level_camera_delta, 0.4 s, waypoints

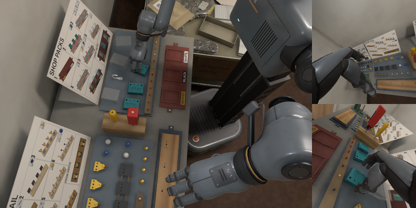R -19 1035 608, -2 100 -1, -37 -1 -93, 68, tips 17 4 124, 27 89 125, 6 89 124, -13 41 67. L 120 540 43, 0 100 0, 94 0 34, 96, tips 17 13 122, 29 -106 123, 6 -107 125, -18 -107 121. Base. Camera 1097, 5 93 36, 100 -6 0

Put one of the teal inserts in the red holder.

R497545501498498499500t500500499i500500500m500499500r500500499 L500500500 B500500500
